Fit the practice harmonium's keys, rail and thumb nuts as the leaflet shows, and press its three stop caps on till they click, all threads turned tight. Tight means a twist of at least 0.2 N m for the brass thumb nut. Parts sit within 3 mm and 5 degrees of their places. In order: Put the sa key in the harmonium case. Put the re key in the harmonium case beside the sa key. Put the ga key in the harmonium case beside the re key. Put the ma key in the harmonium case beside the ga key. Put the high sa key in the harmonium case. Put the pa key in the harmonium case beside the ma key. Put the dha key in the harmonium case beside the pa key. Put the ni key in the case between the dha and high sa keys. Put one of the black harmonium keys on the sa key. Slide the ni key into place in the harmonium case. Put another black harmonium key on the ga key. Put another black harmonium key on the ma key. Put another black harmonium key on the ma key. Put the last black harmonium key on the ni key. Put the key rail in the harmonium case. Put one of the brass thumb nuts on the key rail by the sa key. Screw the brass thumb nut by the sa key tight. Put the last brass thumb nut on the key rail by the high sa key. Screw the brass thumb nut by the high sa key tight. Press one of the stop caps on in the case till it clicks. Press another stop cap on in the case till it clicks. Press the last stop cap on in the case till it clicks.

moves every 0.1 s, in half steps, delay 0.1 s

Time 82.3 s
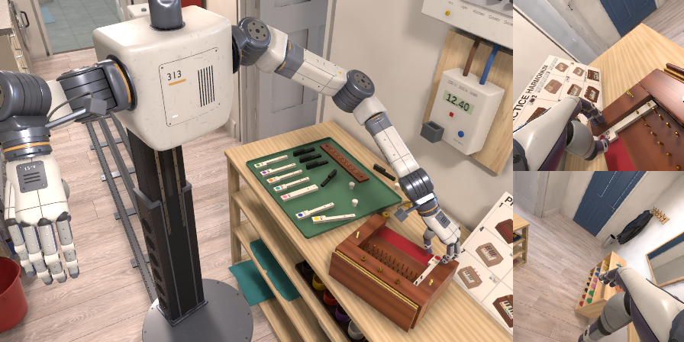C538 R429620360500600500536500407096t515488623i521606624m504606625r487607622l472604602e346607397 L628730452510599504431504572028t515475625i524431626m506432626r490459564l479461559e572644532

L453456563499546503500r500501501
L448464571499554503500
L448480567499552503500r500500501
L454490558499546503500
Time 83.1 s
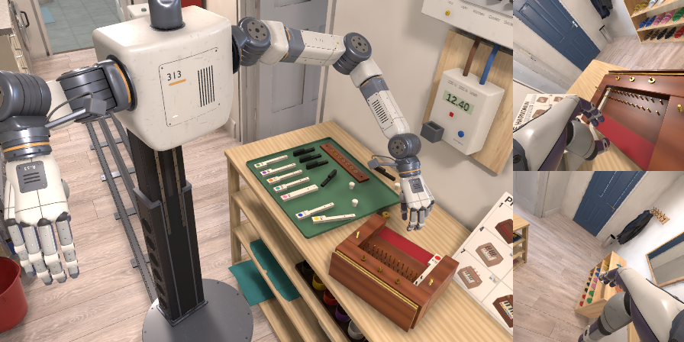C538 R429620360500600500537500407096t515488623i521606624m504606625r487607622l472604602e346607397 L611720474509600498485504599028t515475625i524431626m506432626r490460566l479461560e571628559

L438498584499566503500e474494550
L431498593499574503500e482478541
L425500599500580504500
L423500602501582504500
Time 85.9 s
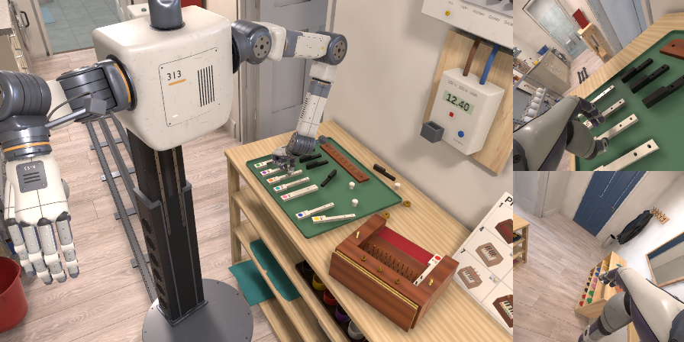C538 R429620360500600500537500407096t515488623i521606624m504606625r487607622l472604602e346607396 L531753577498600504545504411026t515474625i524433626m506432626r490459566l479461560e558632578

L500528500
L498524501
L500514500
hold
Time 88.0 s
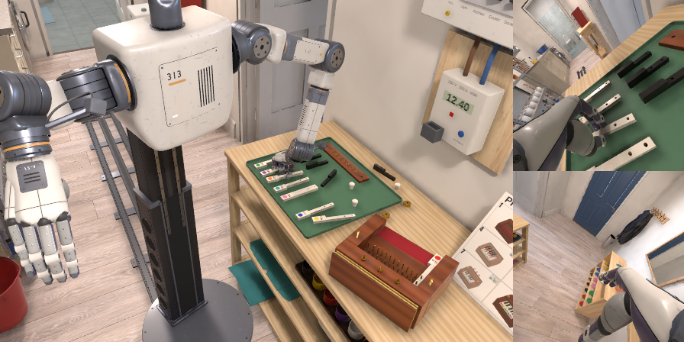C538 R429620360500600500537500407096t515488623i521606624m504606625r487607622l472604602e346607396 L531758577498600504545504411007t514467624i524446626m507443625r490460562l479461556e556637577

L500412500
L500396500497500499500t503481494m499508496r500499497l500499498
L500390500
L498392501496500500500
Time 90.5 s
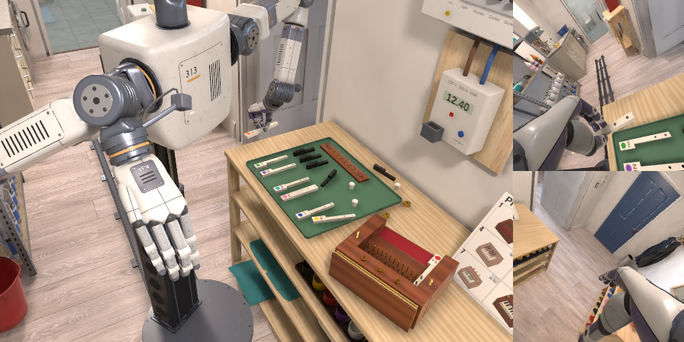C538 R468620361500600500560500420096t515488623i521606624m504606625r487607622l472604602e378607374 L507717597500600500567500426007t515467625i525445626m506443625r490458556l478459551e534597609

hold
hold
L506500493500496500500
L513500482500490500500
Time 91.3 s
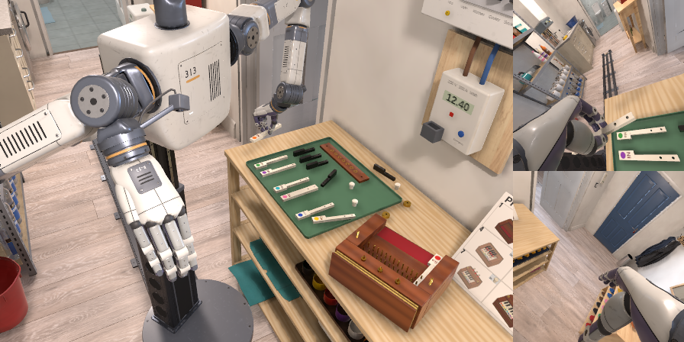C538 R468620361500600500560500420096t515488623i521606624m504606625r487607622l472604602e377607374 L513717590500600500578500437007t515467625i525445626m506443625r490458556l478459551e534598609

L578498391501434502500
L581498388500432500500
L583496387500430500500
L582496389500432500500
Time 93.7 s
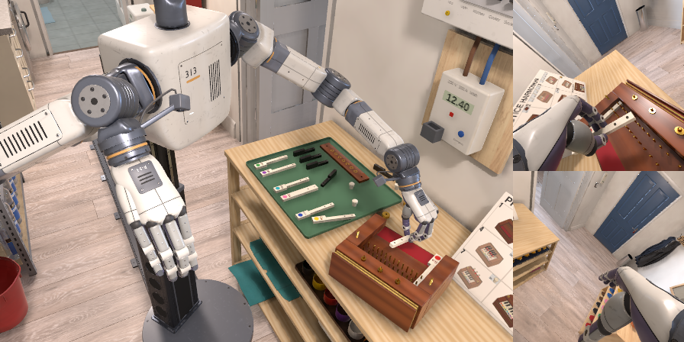C538 R468620361500600500560500420096t515488623i521606624m504606625r487607622l472604602e378607374 L611720456498600494441503581008t515467625i525445626m506444625r490457556l478459551e558653547

L520550475500482496500
L507530491
L501516502
hold
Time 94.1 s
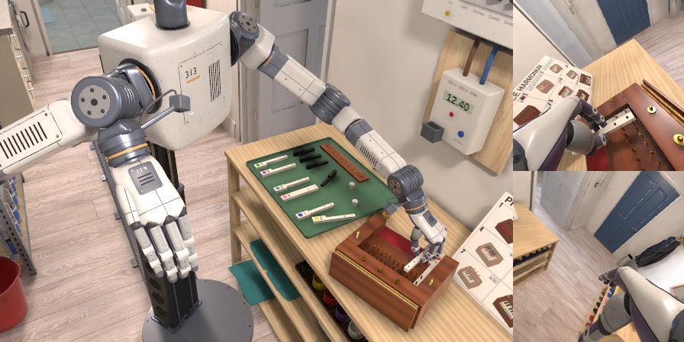C538 R468620361500600500560500420096t515488623i521606624m504606625r487607622l472604602e378607374 L617730448500600494429504571008t515467625i525445626m506444625r490457556l478459551e556658534

hold
hold
L500502500500498500500
L502504499502494499500
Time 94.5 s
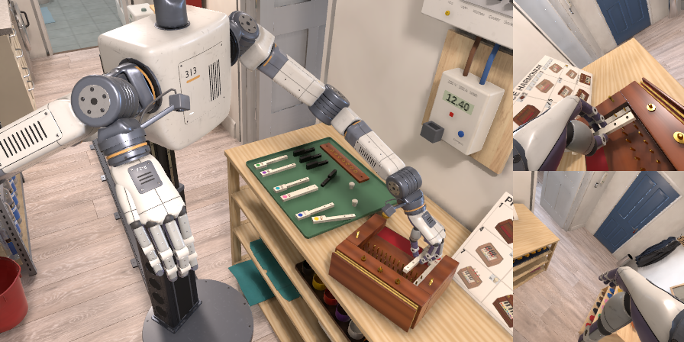C538 R468620361500600500560500420096t515488623i521606624m504606625r487607622l472604602e378607374 L617731449500600494430504571008t515467625i525445626m506444625r490457556l478459551e555658534

L503508497502488499500
L503510497501488497500
L501512497
L500512500
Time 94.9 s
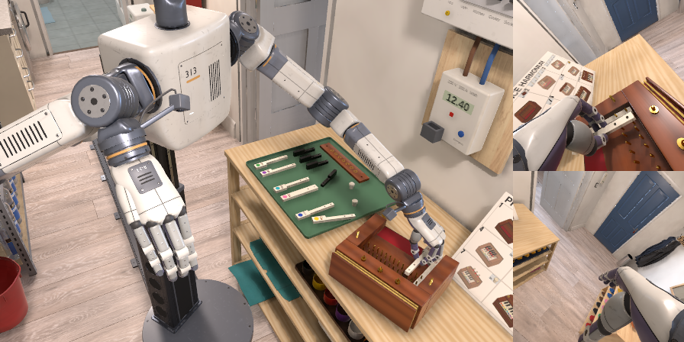C538 R468620361500600500560500420096t515488623i521606624m504606625r487607622l472604602e378607374 L617732448501600495425504566008t515467625i525445626m506444625r490457556l478459551e554659532

L500510500
L497510499500498500500
L497508499500496500500
L498510501
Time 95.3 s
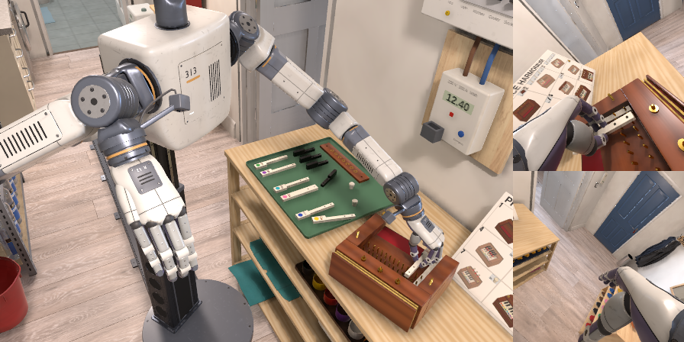C538 R468620361500600500560500420096t515488623i521606624m504606625r487607622l472604602e377607374 L617734448502600495424505565008t515467625i525445626m506443625r490457556l478459551e554660531

L500510500500498500500
L500510500500502500500
L501508497500506500500
L503506497500508500500
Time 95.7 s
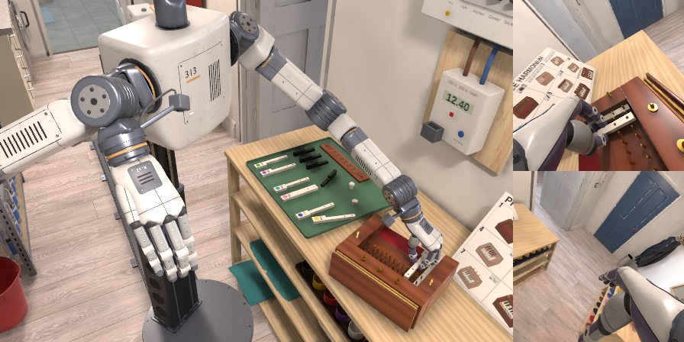C538 R468620361500600500560500420096t515488623i521606624m504606625r487607622l472604602e378607374 L617736448502600495424505565008t515467625i525445626m506444625r490457556l478459551e553661530

hold
L502500499500502500500
hold
hold
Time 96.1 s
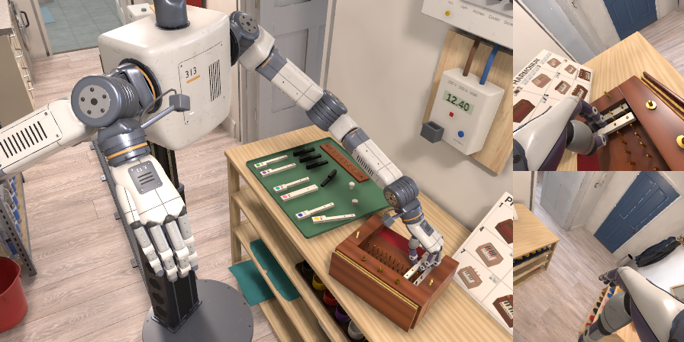C538 R468620361500600500560500420096t515488623i521606624m504606625r487607622l472604602e378607374 L617737448502600495426504567008t515467625i524445626m506444625r490457556l478459551e553660529

L500500500t502484495i498508497m500507496
Lt501494499i499503499m500503499
Lt500501500i500499500m500499500
Lt500503500i500497500m500497500
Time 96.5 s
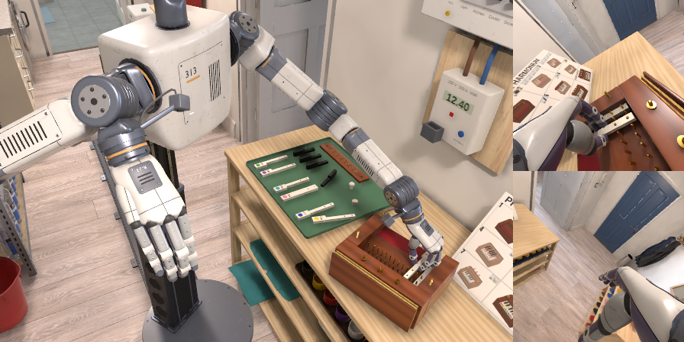C538 R468620361500600500560500420096t515488623i521606624m504606625r487607622l472604602e378607374 L617737448502600495426504567009t515468625i524445626m506443625r490457556l478459551e553660529

Li500497500m500497500
hold
Lt500499500i500496500r500501502l500501501
Lt500498500m500499500r500503503l501503503
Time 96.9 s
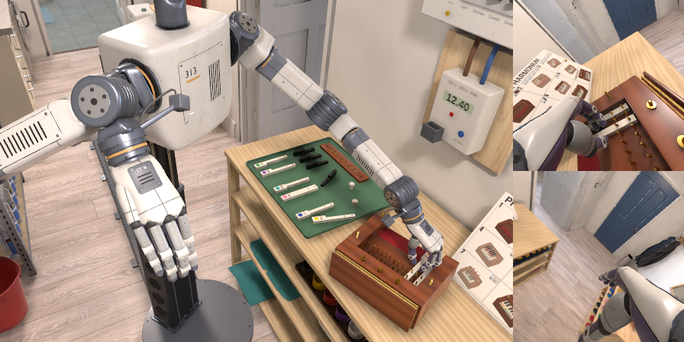C538 R468620361500600500560500420096t515488623i521606624m504606625r487607622l472604602e378607374 L617737448502600495426504567014t515470625i524442626m506440625r490458556l478459551e553660529

L500498500t500497500i499498500r500502506l500502505
L500484500r500500504
L500466500r500499503l500500503
L499438503r500500503l501499503
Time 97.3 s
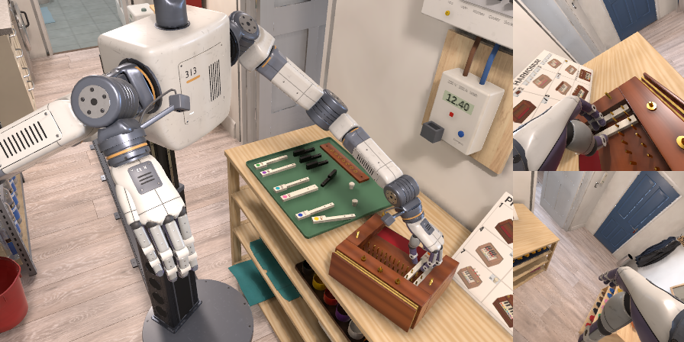C538 R468620361500600500560500420096t515488623i521606624m504606625r487607622l472604602e378607374 L617735448502600495426504567013t515468625i524439626m506440625r490459562l478461556e554660529

L495420508500498500500r500500502l501500502e522476545
L488418520500494500500r500500502l501500502
L480436531501490502500r500500502
L471464543501486502500l500500501
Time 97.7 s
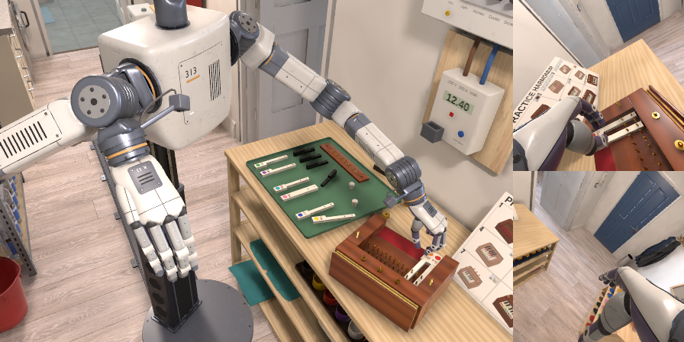C538 R468620361500600500560500420096t515488623i521606624m504606625r487607622l472604602e377607374 L615720450502600495424505565013t515467625i524439626m506439625r490459564l479461559e557656538

L466486551500482500500
L462500557500478500500
L460500558500476500500
L461500560503472501500
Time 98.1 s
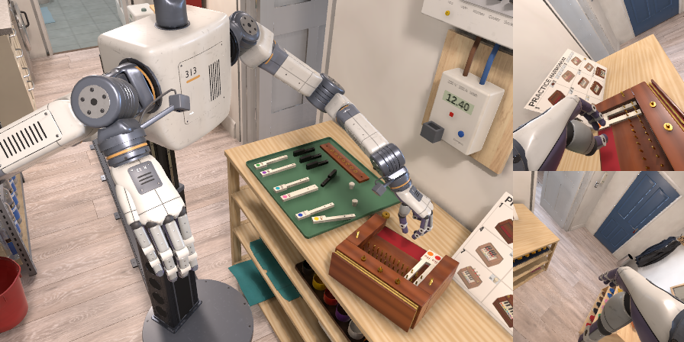C538 R468620361500600500560500420096t515488623i521606624m504606625r487607622l472604602e377607374 L608717461503600496416505554013t515467625i523439626m506439625r490460566l479461559e555657551

L460502558503468501500
L461502560500462500500e480508542
L461502560500458500500
L463500559503454501500
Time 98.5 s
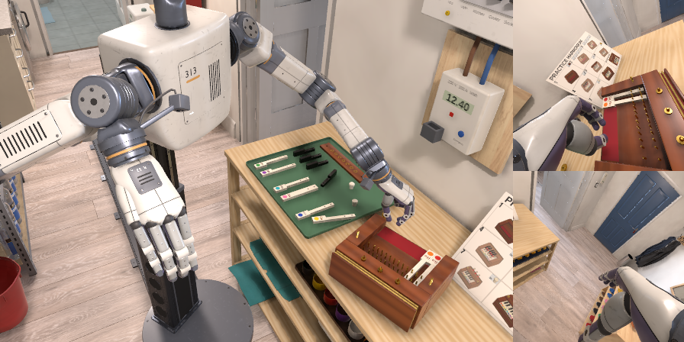C538 R468620361500600500560500420096t515488623i521606624m504606625r487607622l472604602e377607374 L600717474504600496405505532013t515467625i523439626m506439625r490460566l479461559e550660562

L462502557503448501500
L460502558503442501500
L460502558503436501500
L460504558503430501500
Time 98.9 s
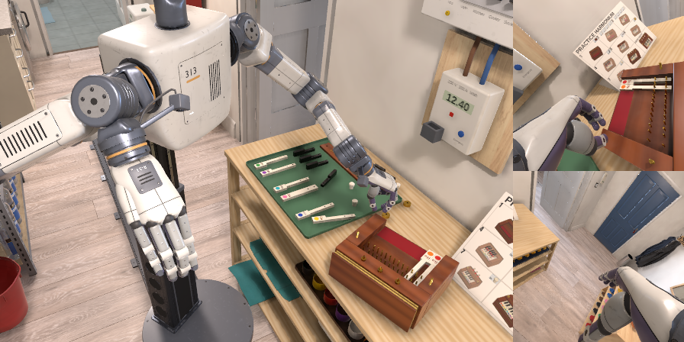C538 R468620361500600500560500420096t515488623i521606624m504606625r487607622l472604602e377607374 L592717486505600499400505494013t515467625i523439626m506439625r490460566l479461559e544663566

L460508558503424501500e473530485
L460522558501420502500e470534477
L460540558501416502500e463542469
L460564558503410501500e453548462
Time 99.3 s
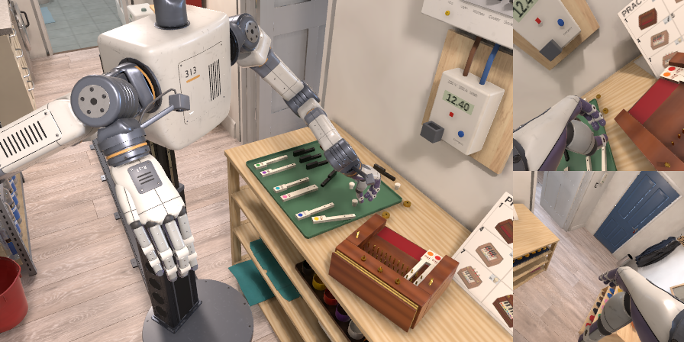C538 R468620361500600500560500420096t515488623i521606624m504606625r487607622l472604602e377607374 L584719498504600501418504443013t515467625i523439626m506439625r490460566l479461559e538669564

L460582558503406503500
L460594558501404504500e451542457
L461596555501406502500e480520469
L467586549503414501500e490512474
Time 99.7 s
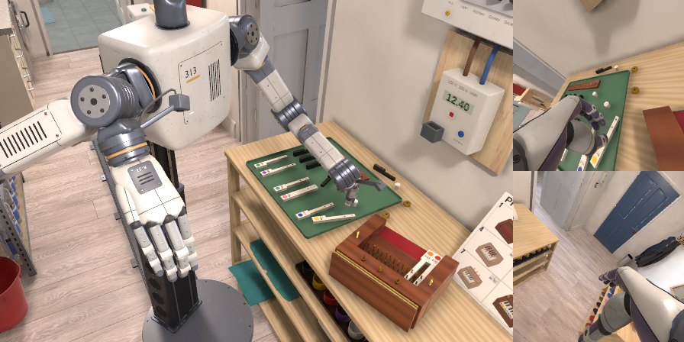C538 R468620361500600500560500420096t515488623i521606624m504606625r487607622l472604602e377607374 L576736510501600503470503405013t515467625i523439626m506439625r490460566l479461559e528679557

L475572542503430501500e484514476
L480552527501452502500
L487530518500472500500
L496512506500488500500
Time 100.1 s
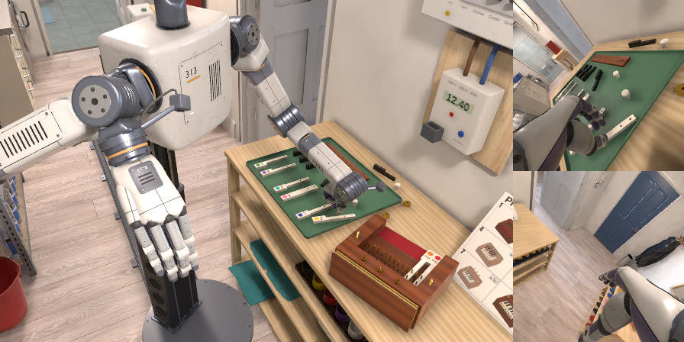C538 R468620361500600500560500420096t515488623i521606624m504606625r487607622l472604602e378607374 L571749518499600504514504401013t515467625i523439626m506439625r490460566l479461559e525682552

L499504503
hold
hold
hold
L501514497t500504500i500496500m500496500
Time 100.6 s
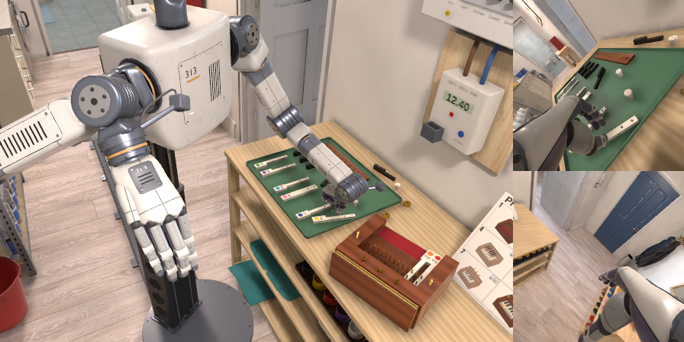C538 R468620361500600500560500420096t515488623i521606624m504606625r487607622l472604602e378607374 L571750519499600504517505402013t515467625i523439626m506439625r490460566l479461559e525682551

L501528497499500498500
L501534497
L502532499
L500528500
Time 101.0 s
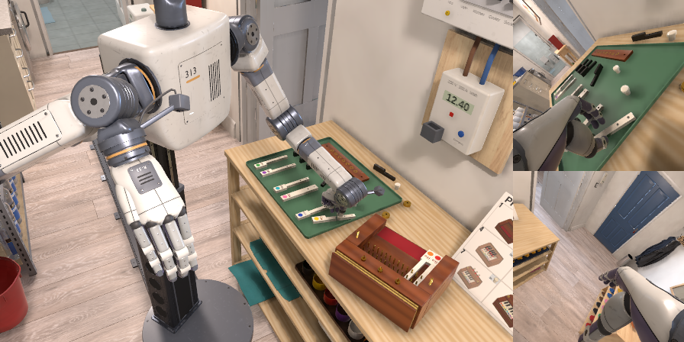C538 R468620361500600500560500420096t515488623i521606624m504606625r487607622l472604602e378607374 L571756518500600504517504402020t515471625i524436626m506436625r490460566l479461559e524683550

L498524501
L498514501
hold
L501502502
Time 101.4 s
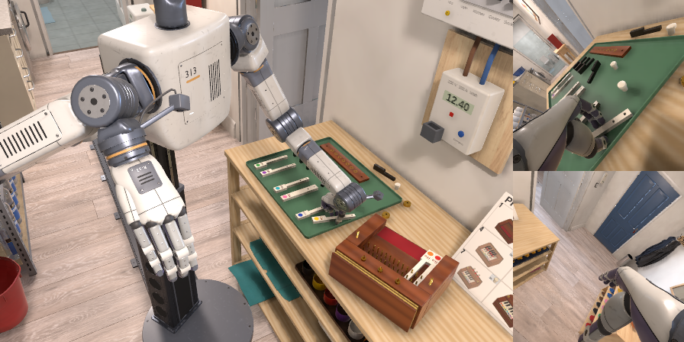C538 R468620361500600500560500420096t515488623i521606624m504606625r487607622l472604602e378607374 L571759518500600504517504402021t515471625i524435626m506436625r490460566l479461559e524683547

hold
Lt500500499
Lt501493500i500506500m500505500
hold
Lt500495500i500507499m500505500
Lt500494500i500507500m500505500
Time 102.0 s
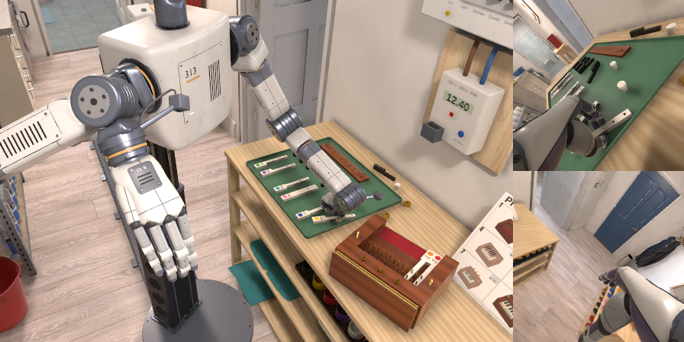C538 R468620361500600500560500420096t515488623i521606624m504606625r487607622l472604602e377607374 L571759518500600504517504402013t515467625i524440626m506439625r490460566l479461559e524683547

Lt500499500i500502500m500505500
Lt500495498i500502499m500501499
Lt501488496i499504498m500503498r500500498l500500499
Lt502482493i498507496m500506496r500500497l501500497
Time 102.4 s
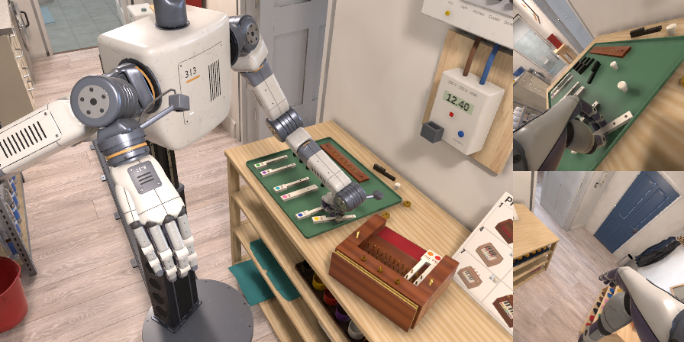C538 R468620361500600500560500420096t515488623i521606624m504606625r487607622l472604602e377607374 L571759518500600504517504402010t515467625i524442626m506442626r490460566l479461559e524683548

L500494500t502481493i498509496m500508496
L500482500t502482494r500500497l501499497
L502464499i498510497r500500497
L501448497500504500500t502483494l500500498
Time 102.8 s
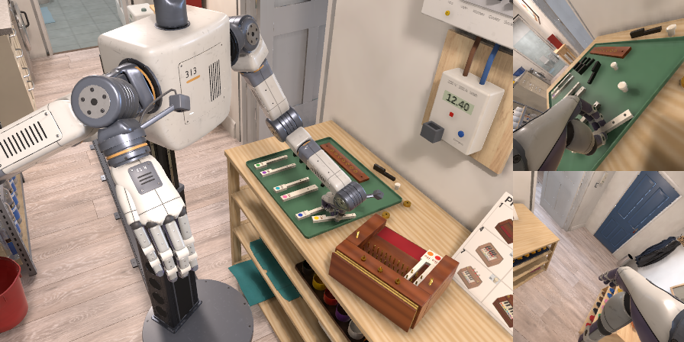C538 R468620361500600500560500420096t515488623i521606624m504606625r487607622l472604602e378607374 L571758518500600504517504402008t515464624i524442625m507442625r490460562l479461556e524683548

L502438495500508500500r500500497l500500498e515488528
L507432491498512501500e560456546
L514414482498528501500r500499497l500499498e609416557
L517396478500544500500e626392550
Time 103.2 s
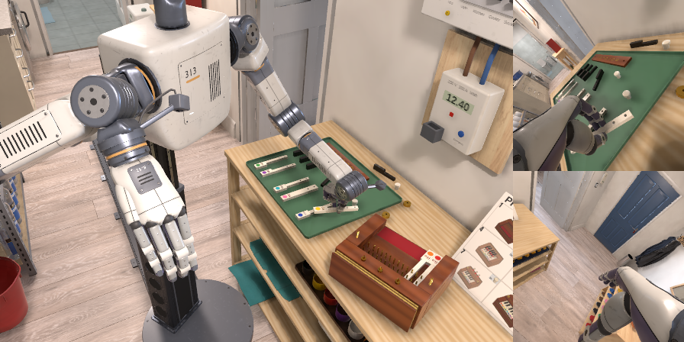C538 R468620361500600500560500420096t515488623i521606624m504606625r487607622l472604602e378607374 L571746517500600503512503401008t515464624i523442626m507442625r490460559l479460554e529679554

L520390469501564502500e603400534
L525392458501582502500r499499499l500499499e572418520
L530416450501592502500e548436514
L533446447500596500500e535448512
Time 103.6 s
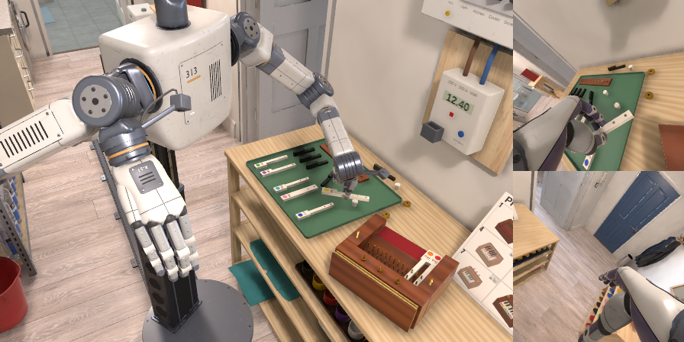C538 R468620361500600500560500420096t515488623i521606624m504606625r487607622l472604602e377607374 L576724511502600503470503405008t515464624i523442626m507442625r490459557l478459552e549660563

L535474446500594500500r500499499l500499499e527458513
L535492446498588501500e518466514
L537500445497584499500e515468516
L536500443497582499500
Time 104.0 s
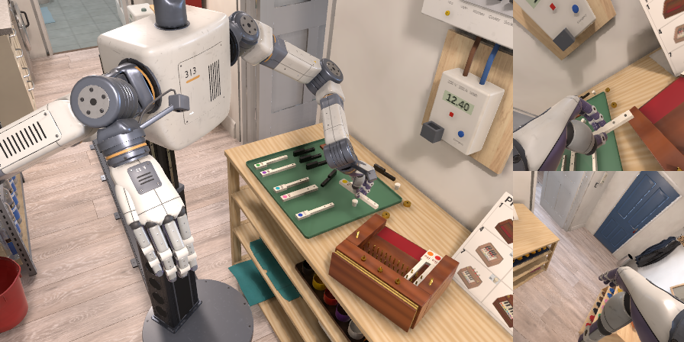C538 R468620361500600500560500420096t515488623i521606624m504606625r487607622l472604602e377607374 L583717500503600502418503443008t515464624i523442626m507442625r490458556l478458551e555651565

L534498444497574499500
L535500446497568499500
L536500443497564499500
L537500445497558499500e513478495
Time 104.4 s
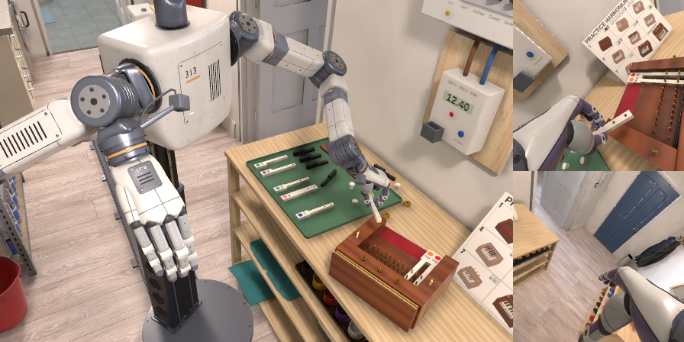C538 R468620361500600500560500420096t515488623i521606624m504606625r487607622l472604602e378607374 L590717488504600499400503494008t515464624i523442626m507442625r490457556l478458551e558645567

L539500445496552501500
L537502445496546501500
L536508443498542501500
L536516443497536499500
